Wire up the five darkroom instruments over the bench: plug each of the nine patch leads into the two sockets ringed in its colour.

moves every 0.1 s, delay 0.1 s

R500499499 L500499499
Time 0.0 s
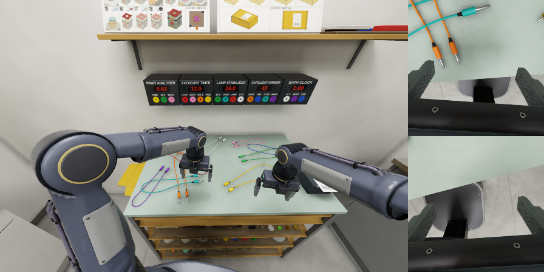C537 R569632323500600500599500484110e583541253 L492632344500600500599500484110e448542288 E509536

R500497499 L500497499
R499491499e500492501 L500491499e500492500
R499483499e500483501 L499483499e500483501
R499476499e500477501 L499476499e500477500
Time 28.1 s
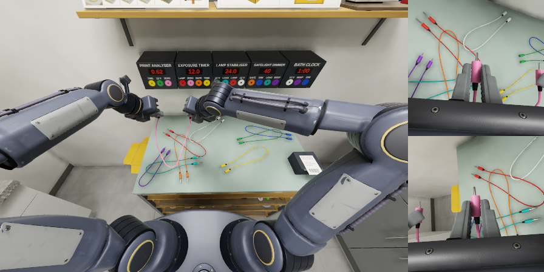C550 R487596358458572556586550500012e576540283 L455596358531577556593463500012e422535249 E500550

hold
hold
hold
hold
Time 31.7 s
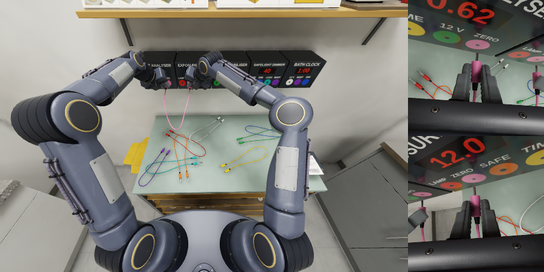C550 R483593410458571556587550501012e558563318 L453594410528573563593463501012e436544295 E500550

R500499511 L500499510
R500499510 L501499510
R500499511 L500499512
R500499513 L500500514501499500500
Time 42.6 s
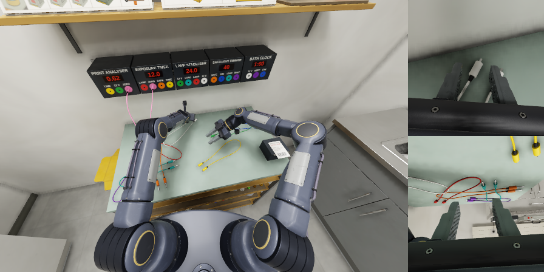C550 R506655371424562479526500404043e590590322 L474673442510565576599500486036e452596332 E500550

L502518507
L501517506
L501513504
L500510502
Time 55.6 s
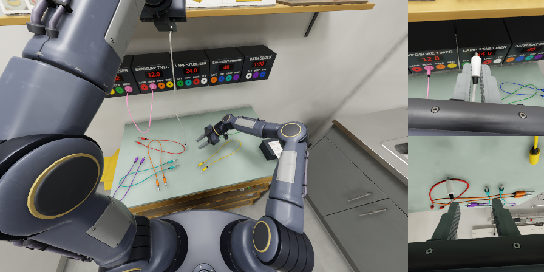C550 R491666370424562479527500404043e582597328 L476527377499557582600500501012e459531262 E500550

hold
hold
hold
hold
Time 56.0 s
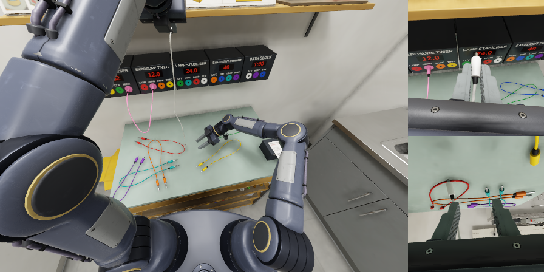C550 R491666370424562479527500404043e582597328 L476527377499557582600500501012e459531262 E500550

hold
hold
hold
hold
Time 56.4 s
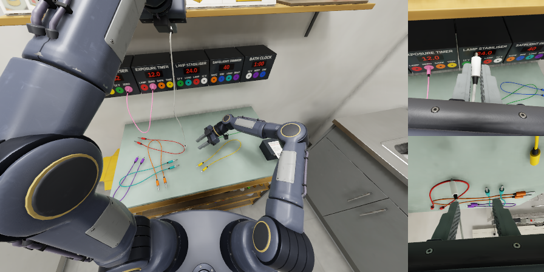C550 R491666370424562479527500404043e582597328 L476527377499557582600500501012e459531262 E500550

hold
hold
hold
hold
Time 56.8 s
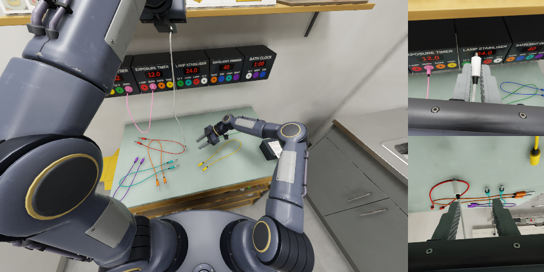C550 R491666370424562479527500404043e582597328 L476527377499557582600500501012e459531262 E500550

hold
hold
hold
hold
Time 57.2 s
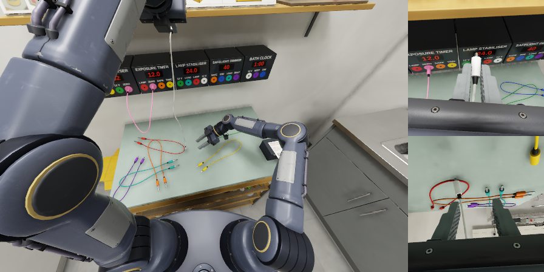C550 R491666370424562479527500404043e582597328 L476527377499557582600500501012e459531262 E500550

hold
hold
R491506502502500501500
R483513505504500502500
R474519508506500503500
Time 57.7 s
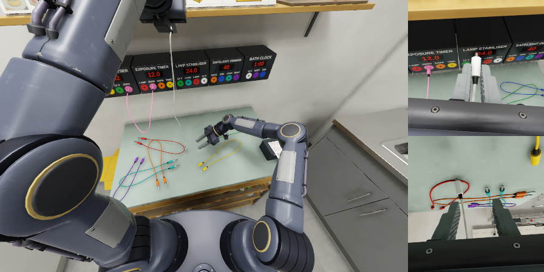C550 R489667370423561480527502404043e580599329 L476527377499557582600500501012e459531262 E500550

R472520509507500503500
R472520508507500503500 L500499498
R474517506506500503500e484522507
R479512502e487517505
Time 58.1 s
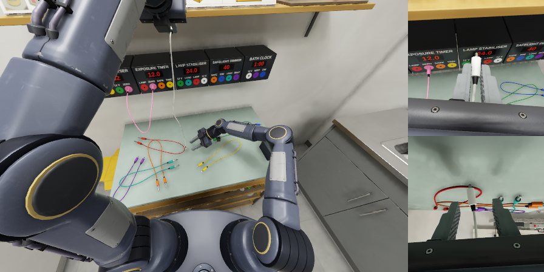C550 R478676374421559485527511404043e573608332 L476527377499557582600500501012e459531262 E500550

R483509499502500501500e490512503
R487505497 Le504501501
R490504496
R494502497
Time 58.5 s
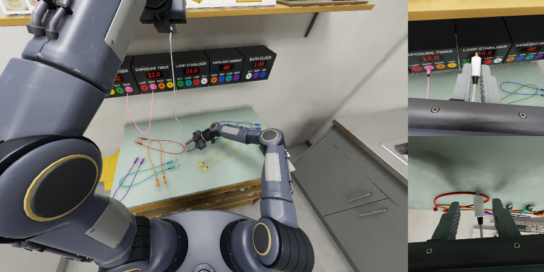C550 R471680374420558486527514405043e570612334 L476527377499557582600500501012e460531262 E500550

hold
hold
R500499499500500500460
R500499499500500500460
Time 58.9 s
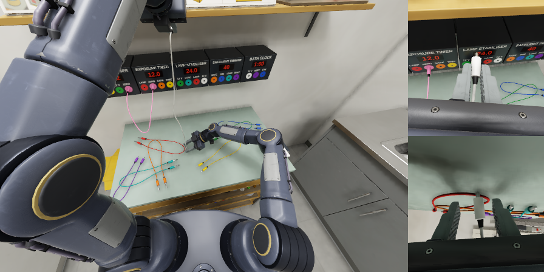C550 R470680373420559486527514405043e569612334 L476527377499557582600500501012e460531262 E500550

R500499499500500500460
R500499499500500500464
hold
hold
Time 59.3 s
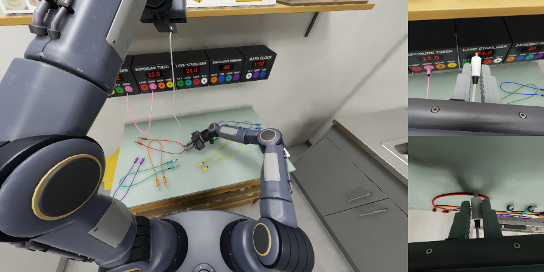C550 R470680373420558486527514405013e569612334 L476527377499557582600500501012e460531262 E500550

R500498500 L500501499
R500489505 L500511500499498500500
R502478510500500499500 L500524501498496500500
R512471513500496496500 L502533500497496500500
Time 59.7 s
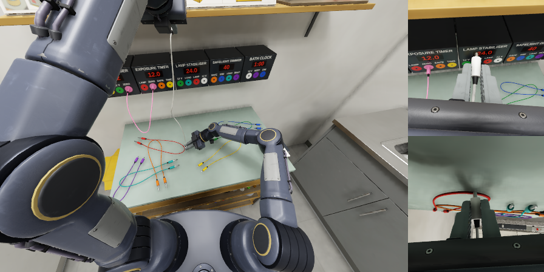C550 R470677375420558486526514405012e568609334 L476530377498558582600500503012e460531261 E500550

R524469512500491492500 L503536499496496500500
R533471508499488489500 L505531498496497500500
R537475503499486487500 L506524498497498500500
R539478500500485487500 L506518497498498500500
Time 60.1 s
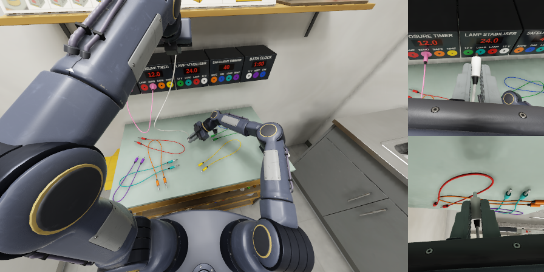C550 R481666380430567476540509409012e565600333 L478544378494562578600500508012e462531259 E500550

R538480498501485487500 L506515496498499500500
R538482497502486487500 L506514496498499500500
R538481497503485487500 L506514496498500499500
R538482497503485487500 L506512496498500499500
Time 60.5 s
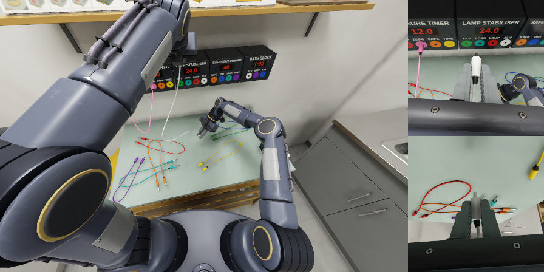C550 R497657379449579466559502419012e562592332 L480551377492564576600500510012e464531258 E500550

R537482497504485488500e496489498 L506511496498500500500
R537483497504485488500 L506511497498499500500
R534484498504486489500 L506511497498499500500
R521490498503490493500 L503507498
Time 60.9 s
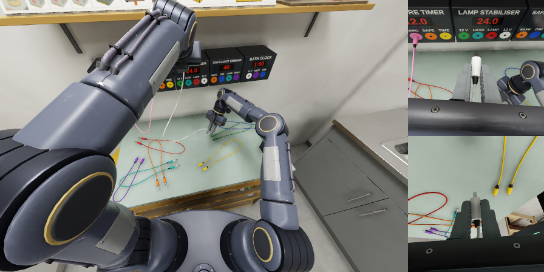C550 R512650379472588462574495433012e561587330 L483556376492566574599500510012e465532258 E500550

L501502498
hold
hold
R502498499500499499500 L500500499
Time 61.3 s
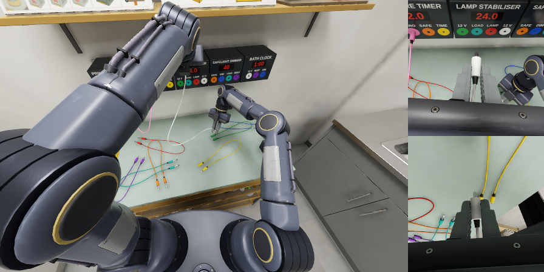C550 R516649379478590462578493438012e561586330 L484557376492567574599500510012e465532258 E500550

R514492499503494496500 L502505498499500500500
R526486500505489492500 L505510498498500500500
R534482501507486490500 L507513498498500500500
R534482501507485490500 L507513499498499499500
